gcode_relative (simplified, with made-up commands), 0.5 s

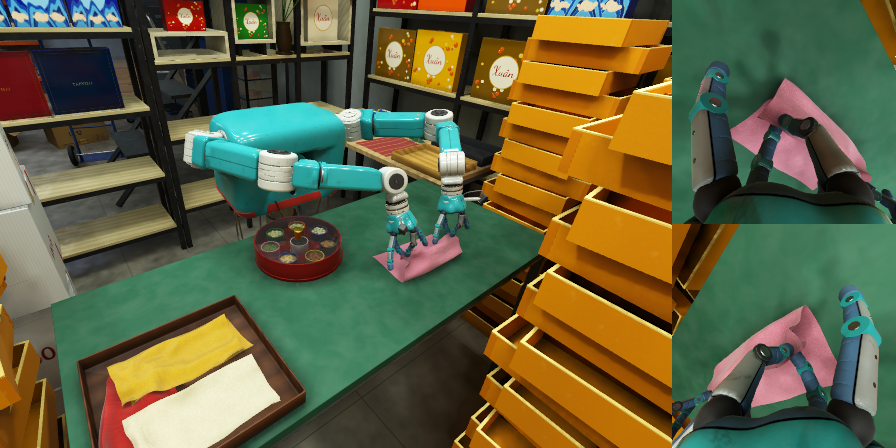R 581 86 70, 38 10 -92, -92 -8 -38, 0, tips 0 6 119, 75 0 122, 0 17 121, -76 0 122. L 574 281 67, 24 1 -97, 97 -1 24, 0, tips 0 0 123, 75 0 122, 0 -8 127, -75 0 122. Base. Camera 1097 -560 648, -68 52 -52, 59 81 4

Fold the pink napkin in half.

T1 G91 G1 X-29.1 Y-0.4 Z-5.7 A-1.1 B5.4 C0.0 S0.0
T2 G91 G1 X-27.8 Y0.3 Z-3.9 A0.0 B5.1 C-0.3 S0.0
